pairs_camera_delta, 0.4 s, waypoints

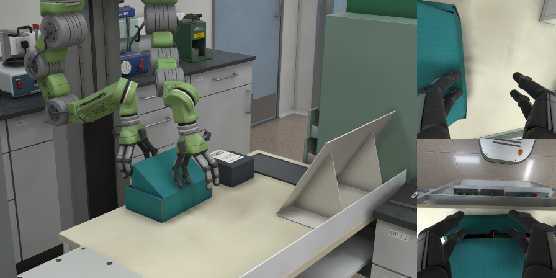R -217 99 1851, 16 97 20, 62 -26 74, 79, tips 18 -47 147, 18 48 147, -18 48 147, -18 -47 147. L -32 128 1715, 16 97 19, 76 0 -65, 92, tips 18 55 146, 18 -53 147, -18 -54 147, -18 55 146. Base. Camera 1607, 0 -94 -33

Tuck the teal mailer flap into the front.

R: position x=+4 y=-1 z=-4 rotation rx=+0.3 ry=-0.1 rz=+0.3 grip=+1 index index_x=+0 index_y=+1 index_z=+0 middle middle_x=+0 middle_y=-1 middle_z=+0 ring ring_x=+0 ring_y=+0 ring_z=+0 | L: position x=-2 y=+7 z=+5 rotation rx=+0.0 ry=+0.1 rz=-0.4 grip=+12 thumb thumb_x=+0 thumb_y=+0 thumb_z=+0 index index_x=+0 index_y=-12 index_z=-2 middle middle_x=+0 middle_y=-9 middle_z=-1 ring ring_x=+0 ring_y=+0 ring_z=+0 | base forward=+0 left=+0 turn_left=+0.0
